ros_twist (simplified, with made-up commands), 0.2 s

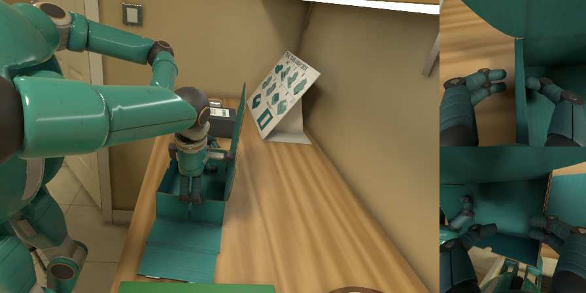R 488 -75 72, 8 38 -92, -2 -93 -38, 47, tips 0 -33 130, 12 31 131, -12 31 131. L 535 112 27, 75 2 -66, -8 -99 -12, 26, tips 0 26 131, 12 -18 131, -12 -17 130. Base. Camera 516 -632 466, 2 89 -46, 99 3 11

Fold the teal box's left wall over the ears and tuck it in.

right_twist: {linear: {x: 0.000, y: 0.000, z: 0.000}, angular: {x: 0.00, y: 0.00, z: 0.00}}
right_gripper: {position: 0.051}
right_thumb: {thumb_x: 0.000, thumb_y: 0.000, thumb_z: 0.000}
right_index: {index_x: 0.000, index_y: 0.000, index_z: 0.000}
right_middle: {middle_x: 0.000, middle_y: 0.000, middle_z: 0.000}
left_twist: {linear: {x: 0.000, y: 0.000, z: 0.000}, angular: {x: 0.00, y: 0.00, z: 0.00}}
left_gripper: {position: 0.023}
left_thumb: {thumb_x: 0.000, thumb_y: -0.014, thumb_z: -0.008}
left_index: {index_x: 0.000, index_y: 0.000, index_z: 0.000}
left_middle: {middle_x: 0.000, middle_y: 0.000, middle_z: 0.000}
cmd_vel: {linear: {x: 0.000, y: 0.000}, angular: {z: 0.00}}
